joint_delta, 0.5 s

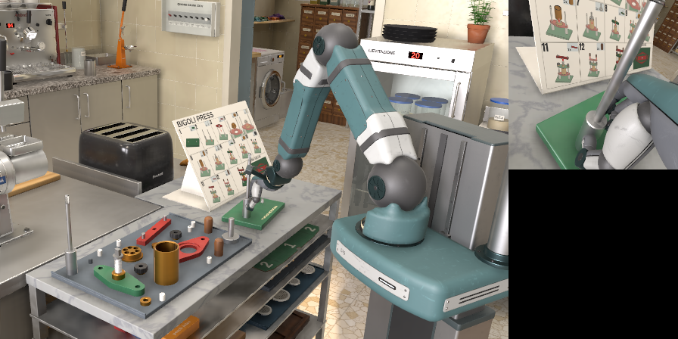R joints 90 38 123 -27 34, 94 -539 51, 34 -22 -91, -44 -89 5, 10, tips 16 30 107, 17 65 108, 6 44 69. Torso joints 708. Base. Camera 809 715 670, -48 -82 -33, -87 49 6

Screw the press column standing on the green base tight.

R506505509488665490t505528482i506472480m500500495 B500500500
